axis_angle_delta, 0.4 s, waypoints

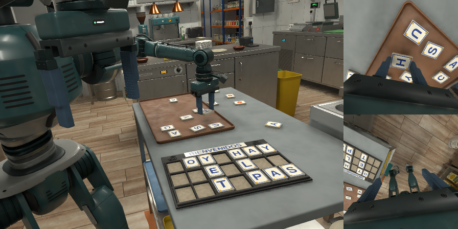R 412 -61 302, 0 0 -100, 0 -100 0, 110. L 231 553 53, -1 0 -100, -31 -95 0, 51. Base. Camera 698 -271 404, -57 74 -36, 81 58 -9

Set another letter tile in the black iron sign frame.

right position: 0.0 0.0 0.0
left position: 3.2 -12.7 0.3; rotation: 0.00 -0.01 1.00 23.6; gripper: 4.1
base: 0.0 0.0 0.0
